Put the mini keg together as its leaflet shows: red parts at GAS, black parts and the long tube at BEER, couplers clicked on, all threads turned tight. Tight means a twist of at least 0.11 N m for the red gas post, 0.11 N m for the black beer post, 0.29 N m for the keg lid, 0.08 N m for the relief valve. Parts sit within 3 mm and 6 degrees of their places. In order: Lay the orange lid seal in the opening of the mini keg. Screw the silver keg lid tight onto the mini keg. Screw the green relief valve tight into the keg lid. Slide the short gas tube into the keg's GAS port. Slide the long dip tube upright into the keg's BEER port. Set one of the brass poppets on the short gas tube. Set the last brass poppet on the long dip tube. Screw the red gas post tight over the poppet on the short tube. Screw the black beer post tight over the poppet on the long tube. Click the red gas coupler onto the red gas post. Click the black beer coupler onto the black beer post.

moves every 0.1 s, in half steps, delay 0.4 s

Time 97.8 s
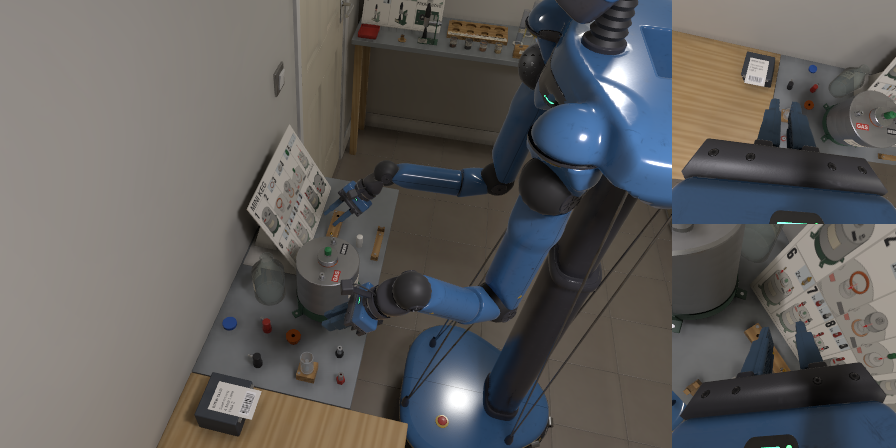C547 R504804540431571488442455568032e624759540 L504753412431571514520500598014e603759432

R501544504478528497500
R500534500489512498500
R500522500
R502510499500500500500
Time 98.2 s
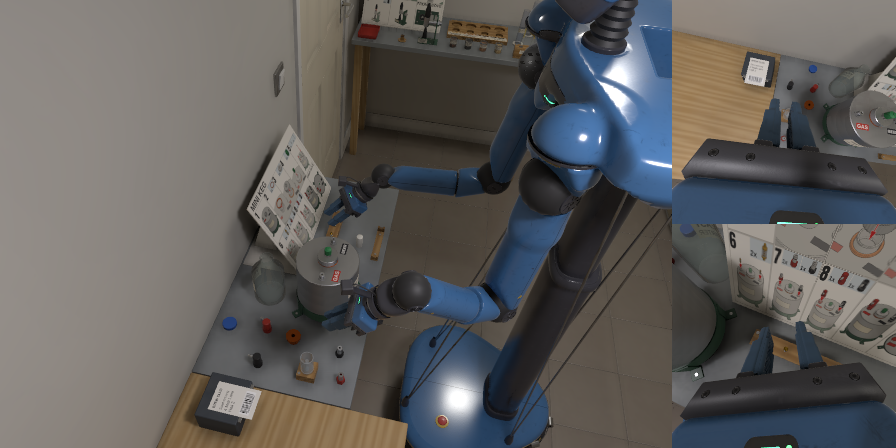C547 R503814548430571490479492597032e622758540 L504753412431571514520500598014e603759432

hold
hold
hold
R501526502
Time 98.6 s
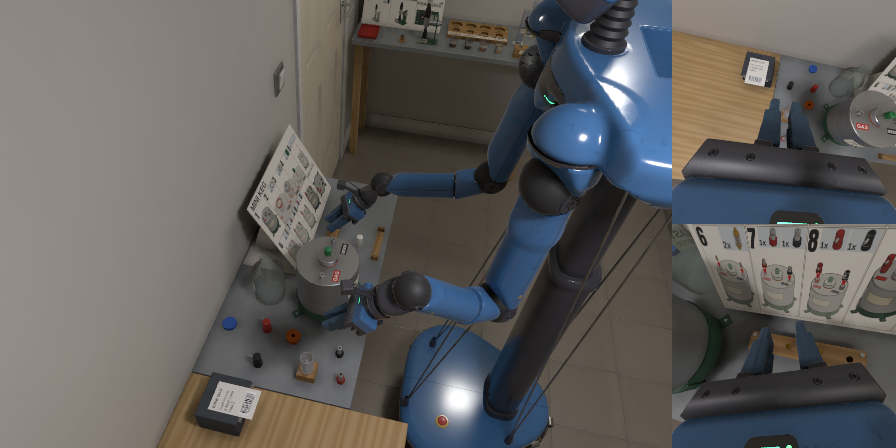C547 R503821548430571491487500599032e620758541 L504753412431571514520500598014e603759432

R501552502
R500548500
R500534500
R502518499
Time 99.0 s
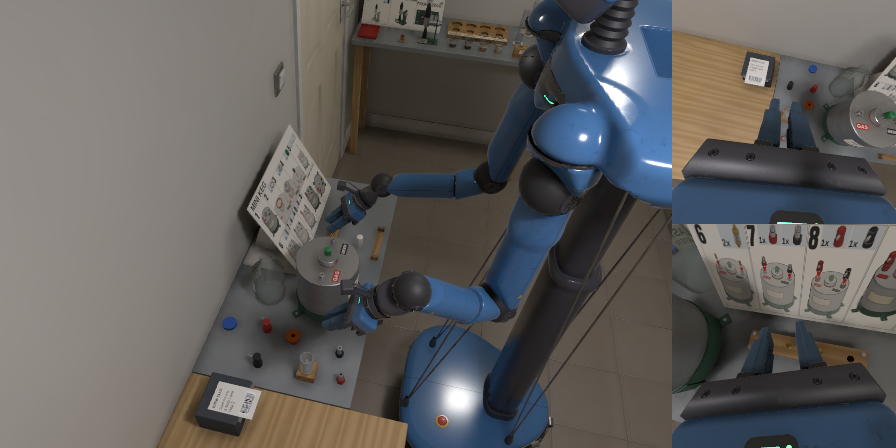C547 R503824548430571491487500599032e620758541 L504753412431571514520500598014e603759432

hold
hold
hold
R500500500500500500468
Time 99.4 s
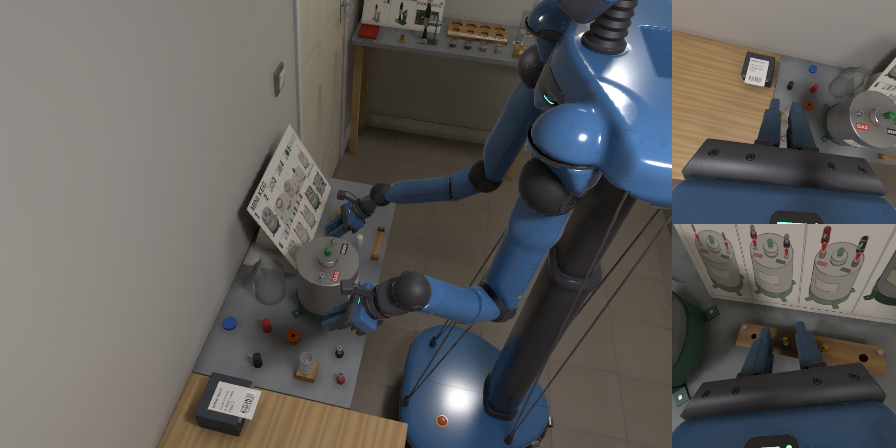C547 R503832548430571491487500599032e617758541 L504753412431571514520500598014e603759432

hold
hold
hold
hold
hold
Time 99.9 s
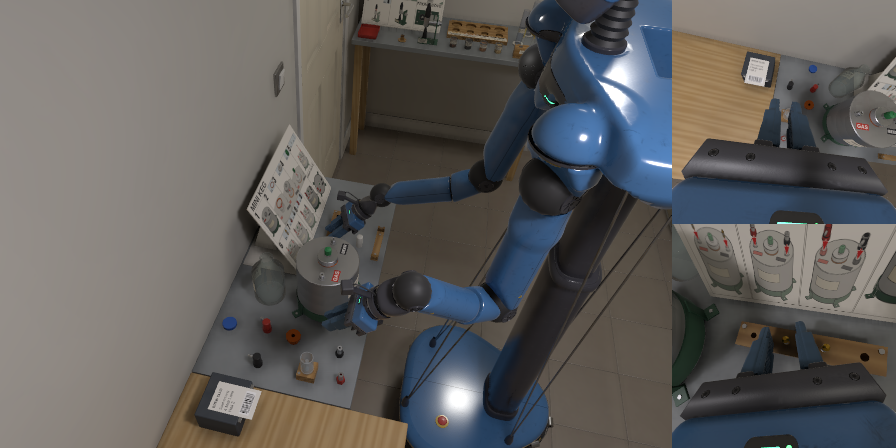C547 R503832547430571491487500599032e617758541 L504753412431571514520500598014e603759432

hold
hold
hold
hold
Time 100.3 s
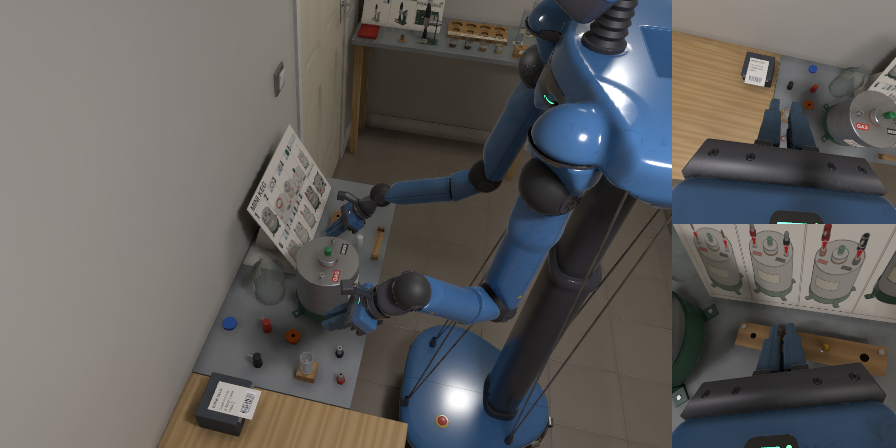C547 R503832548430571491487500599008e616758541 L504753412431571514520500598014e603759432

R500476493
R499448481500498500500
R497422462500494500500
R497408445499490498500
R495398436500486497500
R494396435500484497500
R493396433499482498500
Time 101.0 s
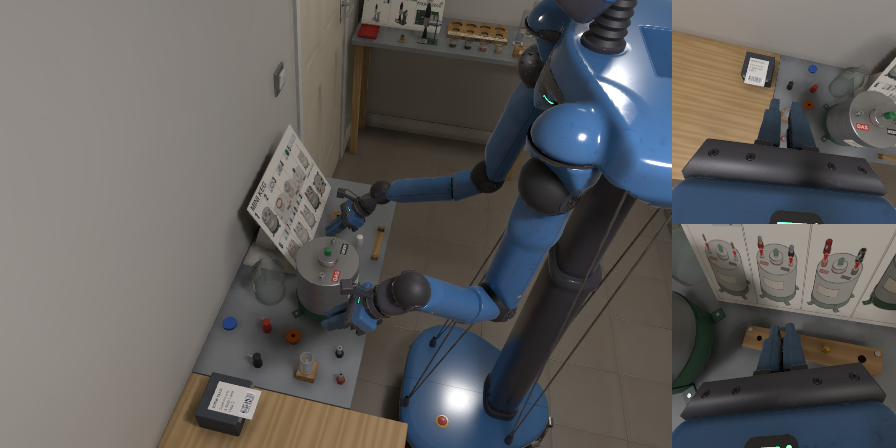C547 R503824545430571490486500599008e620758540 L504753412431571514520500598014e603759432

R493396433499482498500
R492398429499480498500
R493400423500478500500
R494408415500480500500
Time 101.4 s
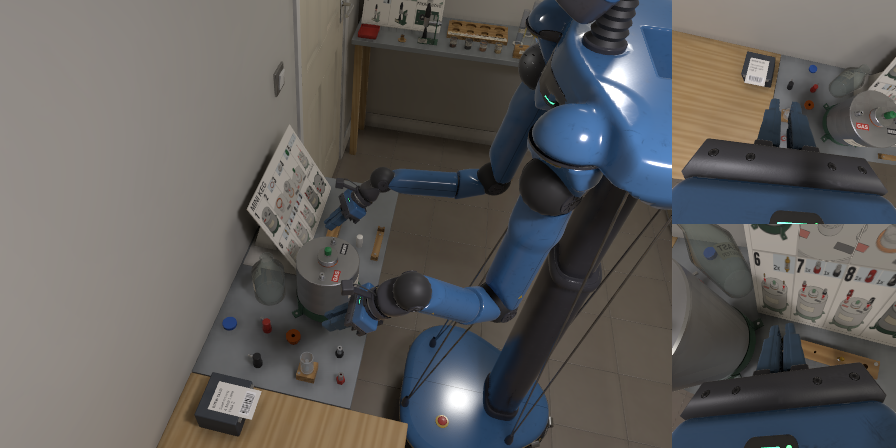C547 R502801531433572483476499597008e621758539 L504753412431571514520500598014e603759432

R493416406500480500500
R490434395498480501500
R490454386498480501500
R490480381498482501500
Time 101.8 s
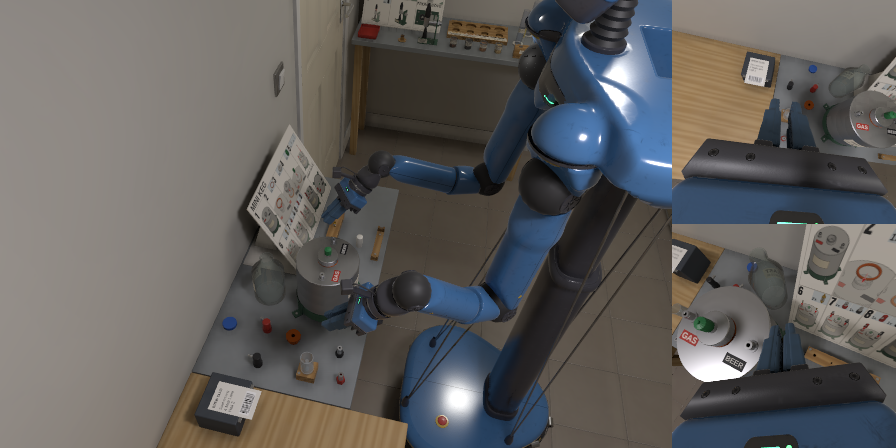C547 R501779515436572474462499592008e614757537 L504753412431571514520500598014e603759432

R489506384498484501500
R494532408498486501500
R498552437498490501500
R499558468497492502500
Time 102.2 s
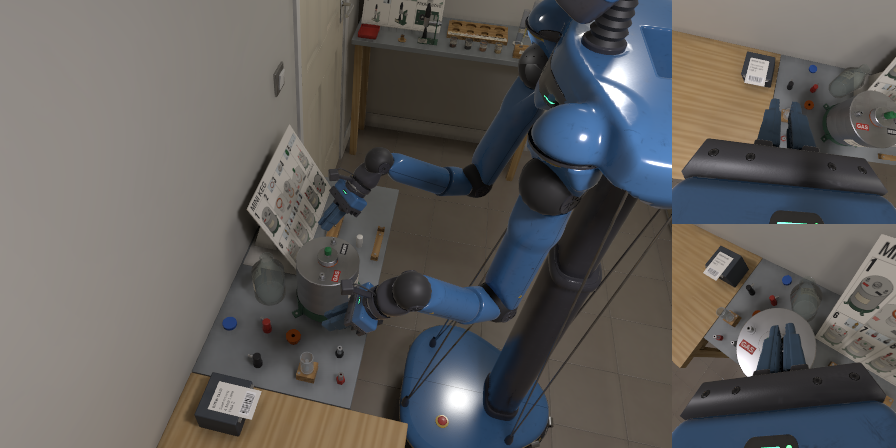C547 R499766491440572465449499586008e604755531 L504753412431571514520500598014e603759432

R500554493
R500540503498498501500
R501524502
R501512502
